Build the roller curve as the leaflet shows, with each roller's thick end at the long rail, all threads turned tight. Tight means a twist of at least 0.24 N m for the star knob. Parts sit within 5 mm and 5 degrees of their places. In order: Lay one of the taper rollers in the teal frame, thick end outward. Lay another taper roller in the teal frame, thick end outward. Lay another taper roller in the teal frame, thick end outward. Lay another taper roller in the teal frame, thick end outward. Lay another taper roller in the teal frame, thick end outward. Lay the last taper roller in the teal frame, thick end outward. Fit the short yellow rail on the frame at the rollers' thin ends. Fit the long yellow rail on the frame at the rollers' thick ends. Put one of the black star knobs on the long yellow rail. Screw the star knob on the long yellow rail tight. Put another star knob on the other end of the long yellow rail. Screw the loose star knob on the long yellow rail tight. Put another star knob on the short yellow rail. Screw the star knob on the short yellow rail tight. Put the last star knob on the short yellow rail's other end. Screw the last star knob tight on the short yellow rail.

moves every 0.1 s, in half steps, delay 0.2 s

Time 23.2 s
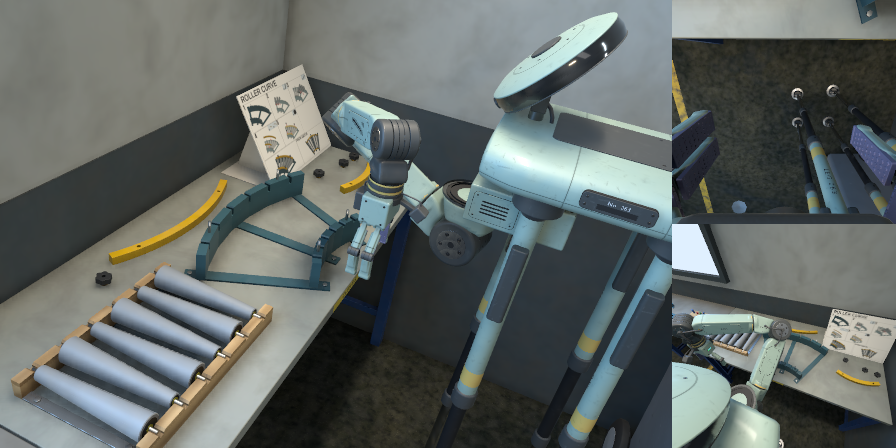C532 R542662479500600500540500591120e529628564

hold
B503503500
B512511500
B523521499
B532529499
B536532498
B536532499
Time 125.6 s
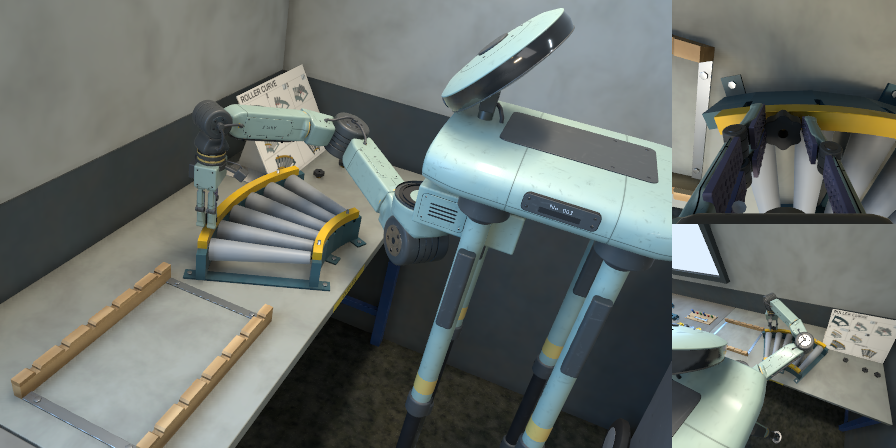C532 R454694551500600500511500599034e531652595

hold
R500500500500508500500
R500500500500548500500
R500500500500596500500
R500500500500620500500
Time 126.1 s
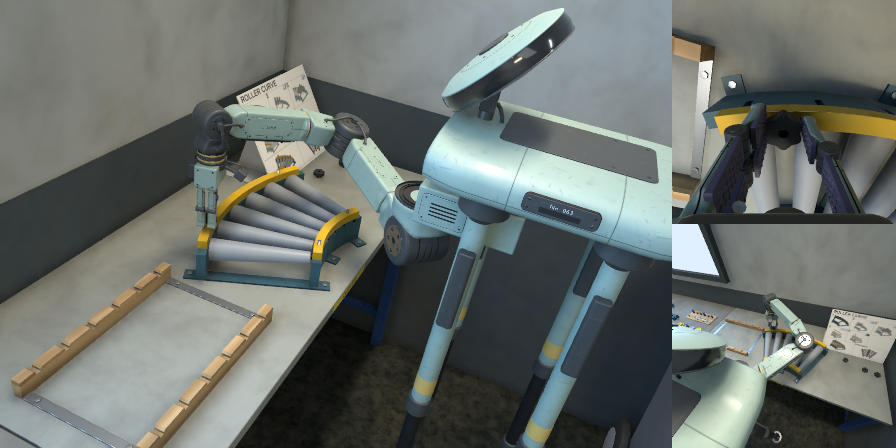C532 R454694551500600500532500595034e531651595

R500500500500628500500
R500500500500628500500
R500500500500626500500
R498500499500628500500
R498500499500626500500
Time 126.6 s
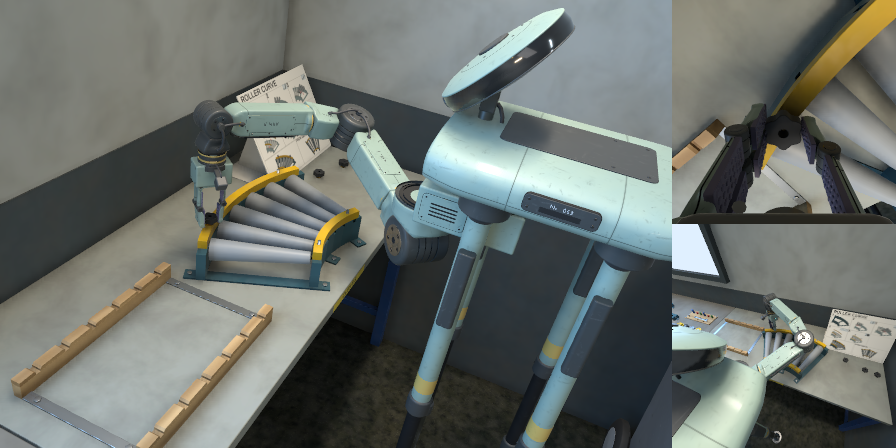C532 R455694551500600500599500512033e534644594

R498500499500626500500e501488496
R498500499500628500500
R498500501500628500500e498502499
R498500501500630500500e498500499
R498500501500628500500e498504501
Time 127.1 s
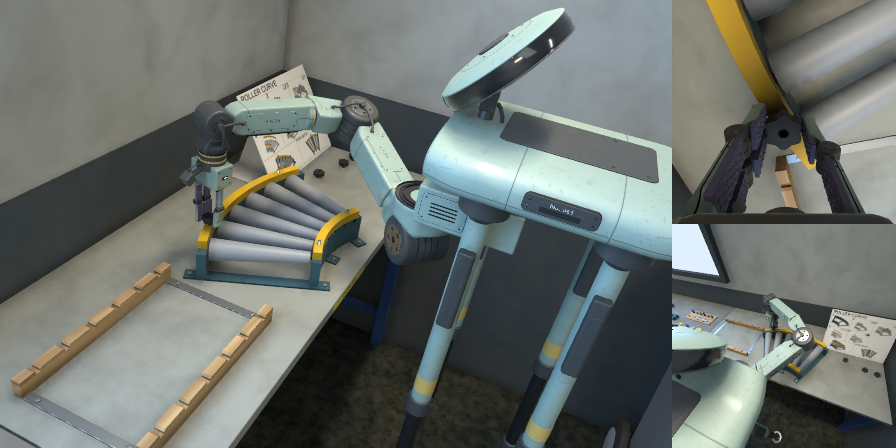C532 R455694551500600500554500416033e535639593

R498500501500626500500e498502499
R498500501500626500500e499498498
R498500501500628500500e498506501
R497500503500626500500
R497500503500628500500e500500500
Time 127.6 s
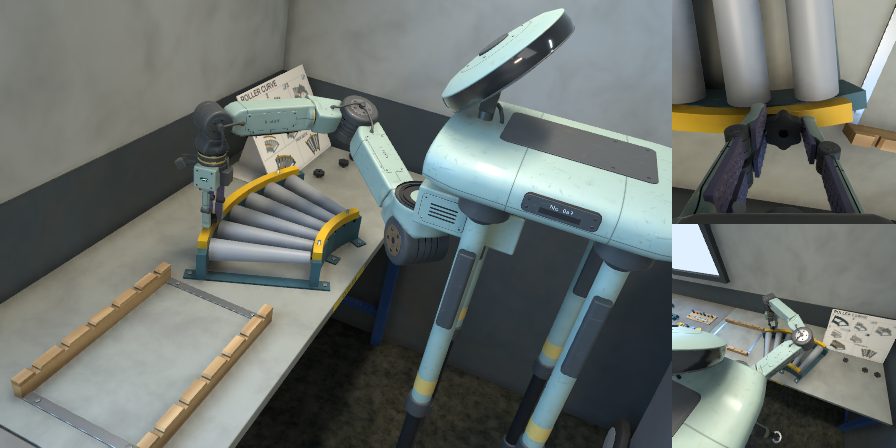C532 R455694550500600500449500414033e534639593

R499500504500630500500e502502501
R499500504500626500500e502500501
R499500504500626500500e501502502
R499500504500628500500
R499500502500628500500e508478494
